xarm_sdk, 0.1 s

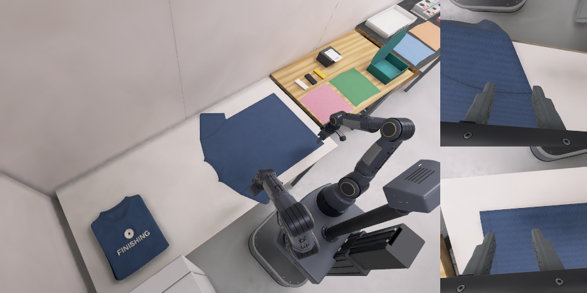R 331 -396 89, 0 1 -100, 13 99 1, 45. L 373 137 106, 3 2 -100, 6 100 2, 45. Base. Camera 243 583 1355, 32 -34 -88, -68 -73 4
right.set_servo_cartesian([330.5, -396.1, 89.1, 179.7, -0.3, 172.8])
right.set_gripper_position(346)
left.set_servo_cartesian([372.5, 137.2, 106.3, 179.0, 1.7, 176.7])
left.set_gripper_position(350)
base.move(0.0, 0.0, 0.0)

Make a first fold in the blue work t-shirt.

right.set_servo_cartesian([328.2, -408.3, 75.3, 180.1, -0.1, 172.3])
left.set_servo_cartesian([356.4, 113.6, 83.8, 179.4, 0.7, 173.7])
